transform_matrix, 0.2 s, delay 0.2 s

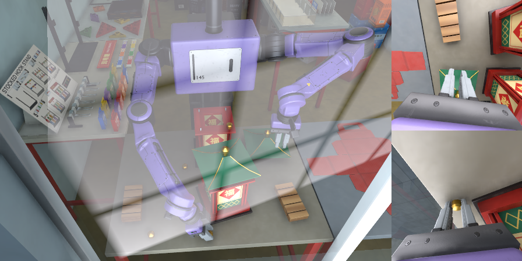R 648 -66 18, 3 41 -91, -100 7 0, 24. L 398 219 182, 0 0 -100, -18 -98 0, 16. Base. Camera 1127 -92 971, -72 0 -69, 4 100 -4
right matrix: -0.065 -0.997 0.029 0.648 -0.910 0.071 0.409 -0.066 -0.410 0.000 -0.912 0.018; gripper: 0.024
left matrix: 0.984 -0.181 0.004 0.398 -0.181 -0.984 0.002 0.219 0.004 -0.002 -1.000 0.182; gripper: 0.016
base: 0.000 0.000 0.000

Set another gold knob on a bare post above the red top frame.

right matrix: -0.055 -0.998 0.029 0.646 -0.913 0.062 0.403 -0.070 -0.404 -0.005 -0.915 0.061; gripper: 0.000
left matrix: 0.984 -0.181 0.004 0.398 -0.181 -0.984 0.001 0.219 0.004 -0.002 -1.000 0.182
